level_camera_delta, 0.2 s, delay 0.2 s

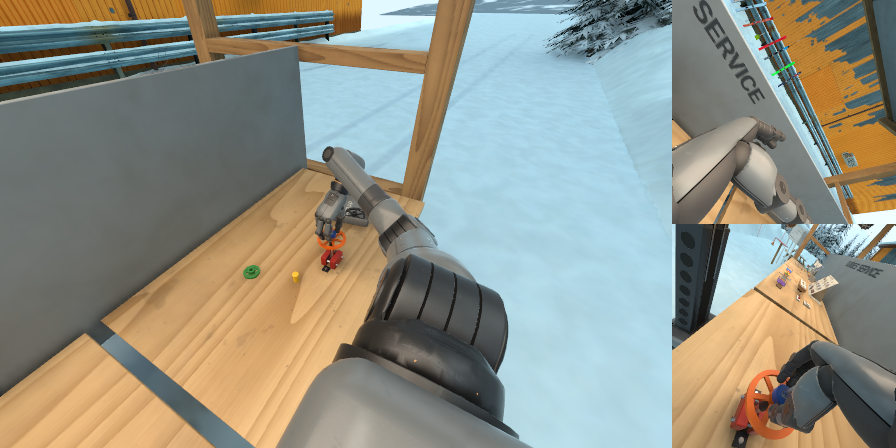R -12 566 617, 0 100 0, -65 0 -76, 31, tips 17 23 124, 26 70 124, 6 70 124, -13 40 66. L -577 78 -137, 18 -10 98, 93 -30 -20, 96, tips 17 13 122, 29 -106 123, 6 -107 125, -18 -107 121. Base. Head -62 41. Camera 706, 0 65 76, 100 0 0

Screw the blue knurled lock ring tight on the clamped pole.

R500500500500501500483t500511500i499490500m500489500r500500499 L500500500t500500500 B500500500
